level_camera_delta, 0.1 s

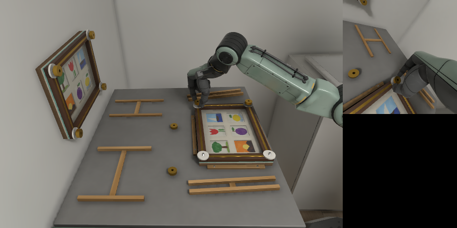R 78 471 746, -1 100 2, -47 -2 88, 15, tips 21 31 148, 21 77 150, 8 54 84, -14 50 75. Base. Camera 1306, -2 58 81, 100 4 0

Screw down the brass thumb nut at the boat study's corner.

R500500500500500500495t486504500i515496500m500500500r500500500 B500500500
